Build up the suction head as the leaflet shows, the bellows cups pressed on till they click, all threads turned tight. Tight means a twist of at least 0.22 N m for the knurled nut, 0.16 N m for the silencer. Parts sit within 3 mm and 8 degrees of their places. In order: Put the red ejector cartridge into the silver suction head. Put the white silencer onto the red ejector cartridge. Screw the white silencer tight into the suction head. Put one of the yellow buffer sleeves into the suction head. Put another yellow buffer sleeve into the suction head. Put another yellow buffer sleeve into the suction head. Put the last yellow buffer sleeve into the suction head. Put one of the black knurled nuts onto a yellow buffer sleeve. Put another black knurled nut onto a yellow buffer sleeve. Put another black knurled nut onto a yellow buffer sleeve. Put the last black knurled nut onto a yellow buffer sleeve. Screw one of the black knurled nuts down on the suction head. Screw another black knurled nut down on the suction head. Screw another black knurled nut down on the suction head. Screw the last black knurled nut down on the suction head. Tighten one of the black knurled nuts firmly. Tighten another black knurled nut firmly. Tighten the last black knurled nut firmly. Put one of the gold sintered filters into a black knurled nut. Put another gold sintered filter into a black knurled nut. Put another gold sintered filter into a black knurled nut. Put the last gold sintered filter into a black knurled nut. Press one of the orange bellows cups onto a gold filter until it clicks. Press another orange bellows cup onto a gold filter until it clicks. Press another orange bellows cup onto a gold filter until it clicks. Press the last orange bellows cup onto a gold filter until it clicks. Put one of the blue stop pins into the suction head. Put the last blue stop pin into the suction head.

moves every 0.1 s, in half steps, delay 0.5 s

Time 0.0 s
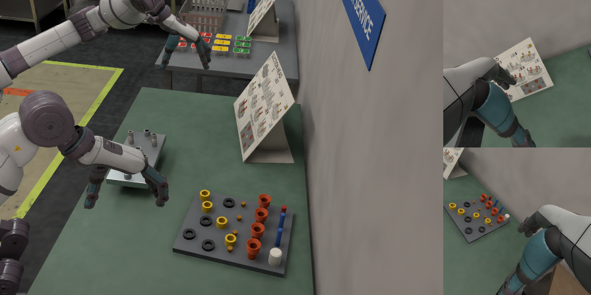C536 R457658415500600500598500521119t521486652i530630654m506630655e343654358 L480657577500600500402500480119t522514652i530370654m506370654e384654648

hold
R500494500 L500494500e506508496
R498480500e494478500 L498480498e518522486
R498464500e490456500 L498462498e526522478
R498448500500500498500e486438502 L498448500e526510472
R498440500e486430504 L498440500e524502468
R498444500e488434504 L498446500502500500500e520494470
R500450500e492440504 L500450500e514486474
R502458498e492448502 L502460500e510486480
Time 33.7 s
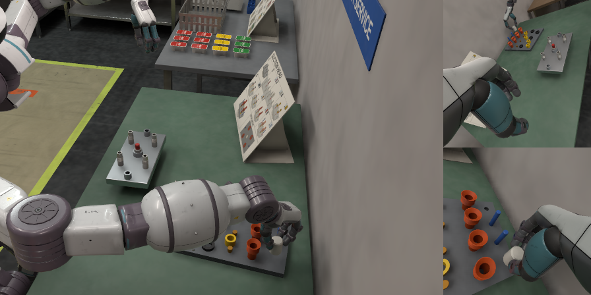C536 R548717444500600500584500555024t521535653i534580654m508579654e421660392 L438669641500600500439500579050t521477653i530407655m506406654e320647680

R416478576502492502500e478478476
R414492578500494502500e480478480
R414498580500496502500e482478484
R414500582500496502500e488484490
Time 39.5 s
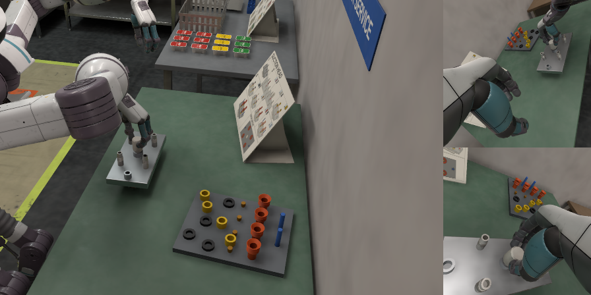C536 R441710543500600501575500434024t520535653i534579654m508579654e434625452 L438669641500600500439500579050t521477653i530407655m506406654e320647680

Rt500499500i500499500m500499500
R498502500i500501500m500501500
hold
Rt500500499i500501500m500501500
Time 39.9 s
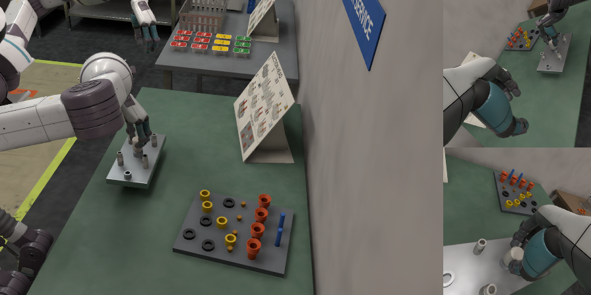C536 R441710543501600501568500427024t520535653i534579654m508579654e435628454 L438668641500600500439500579050t521477653i530407655m506406654e319646680

R500500500t500499500i500501500m500501500
R500488500t500495500i500505500m500505500
R498470498t501491501i499510500m500510500e486456500
R494446494i499510500m500510500e468410500
R488430492500498502500t501495500i500506500m501506500e454384498
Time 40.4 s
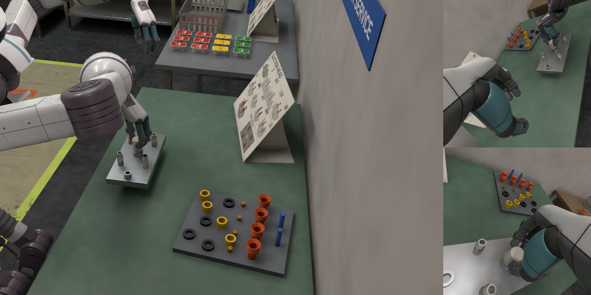C536 R441710543501600500568500427028t520533653i534581655m508581654e435627455 L438669641500600500439500579050t521477653i530407655m506406654e319646680

R486444490500486504500t500499500i500501500m501501500e464418480
R486470490500470508500e482466464
R488490486502462510500e496500448
R488492486502462510500e496500446
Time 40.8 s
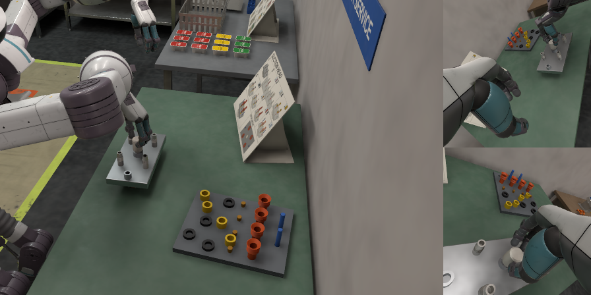C536 R441708543500600500568500427037t520529653i534586655m508586654e434625455 L438669641500600500439500579050t521477653i530407655m506406654e319646680

R484492484502462508500
R478492484502462508500
R478492484502462510500
R480494482502462510500e502530438
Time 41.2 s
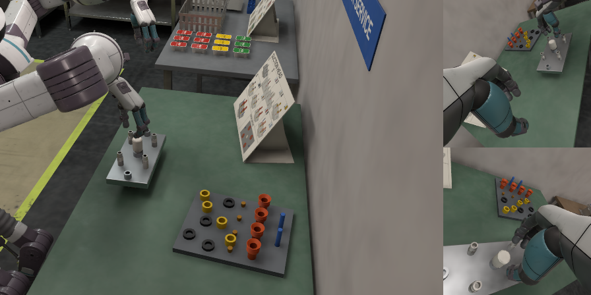C536 R438698541498600500575501434047t521524653i534592655m509591654e428609451 L437669641500600500439500579050t521477653i530407655m506406654e319647680

R482494482502462510500e502534438
R480494482502462510500
R480492484502462510500
R478492484502462508500
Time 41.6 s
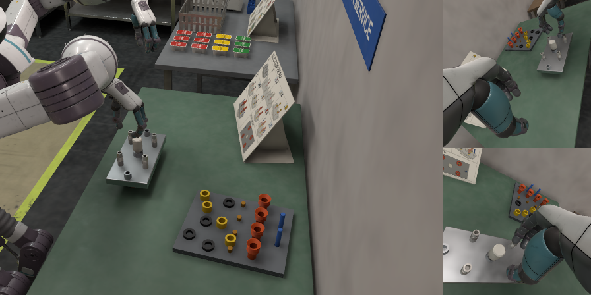C536 R435696538492600500590507456046t521525653i534591655m509591654e427609441 L438669641500600500439500579050t521477653i530407655m506406654e320647680

R478492484502462510500
R478492484502462510500
R480494484502462510500e488518448
R480494484502462510500
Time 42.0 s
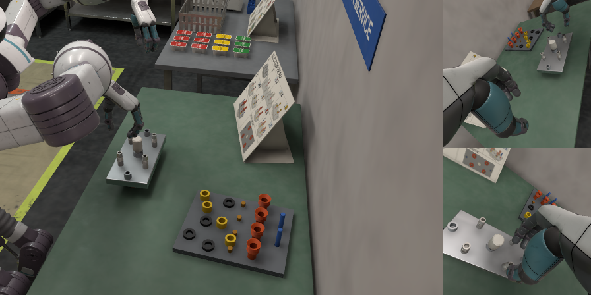C536 R430695534485599497598514485046t521525653i534591655m509591654e426615426 L438669641500600500439500579050t521477653i530407655m506406654e319646680

R484496486502462510500
R486498490502464510500
R488504490502468508500
R486508490502476506500
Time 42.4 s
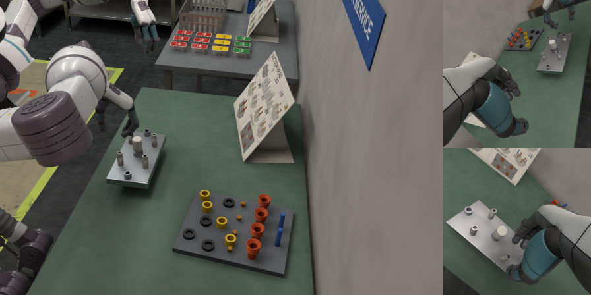C536 R426693531481598494598519509046t521525653i534591655m509591654e425618418 L438669641500600500439500579050t521477653i530407655m506406654e319646680

R488520490500486504500
R492526494
R496522496500500502500
hold
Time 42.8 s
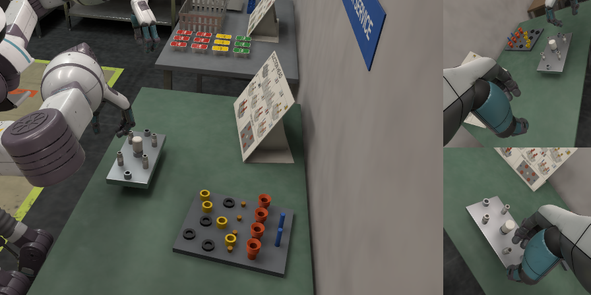C536 R422692528477597489591525534046t521525653i534591655m509591654e423623409 L438669641500600500439500579050t521477653i530407655m506406654e319647680

R500500500
hold
hold
Rt506502501i500505500m500501501
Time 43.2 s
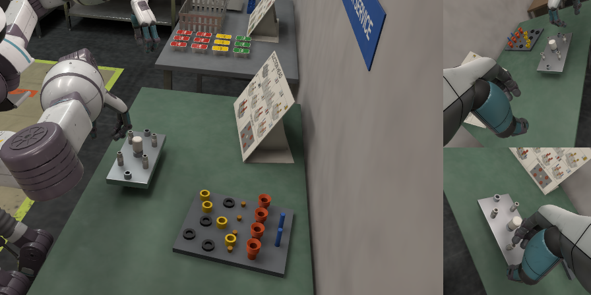C536 R420695526476596487585527545046t521525653i534591655m509591654e423627406 L438669641500600500439500579050t521477653i530407655m506406654e319647680

Rt536520498i502527499m500516504
Rt561545483i503556489m500548502
Rt560569461i503568476m498571490
Rt528579446i502553472m497574474
Rt494564452i501530478m497546476
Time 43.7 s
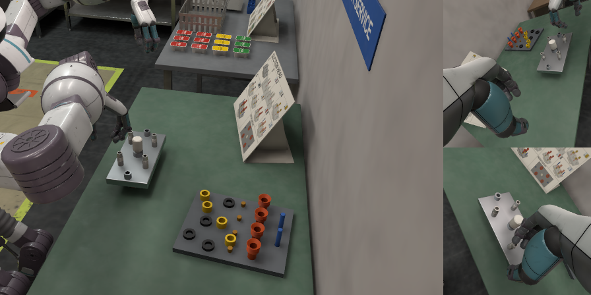C536 R420696526476596487585528545046t521525653i534591655m509591654e423628406 L438669641500600500439500579050t521477653i530407655m506406654e320647680

Rt482537472
Rt490511492i500503497m499503498
Rt495498505i501492508m500469518
Rt492486516i502479517m500403514
